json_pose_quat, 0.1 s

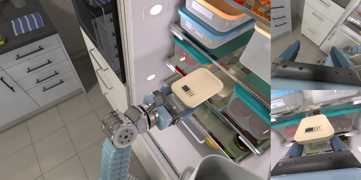R 100 -477 478, -2 -98 -20, -100 2 0, 76. L 379 303 187, 37 -82 -43, -86 -48 17, 94. Camera -60 -216 938, 48 -28 -83, -53 -84 -3
{"right": {"position": [0.100, -0.477, 0.478], "rotation": [0.452, 0.543, -0.553, 0.442], "gripper": 0.076}, "left": {"position": [0.379, 0.303, 0.187], "rotation": [0.330, 0.752, -0.388, 0.417], "gripper": 0.094}}

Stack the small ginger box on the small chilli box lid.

{"right": {"position": [0.100, -0.482, 0.476], "rotation": [0.452, 0.542, -0.553, 0.442], "gripper": 0.071}}
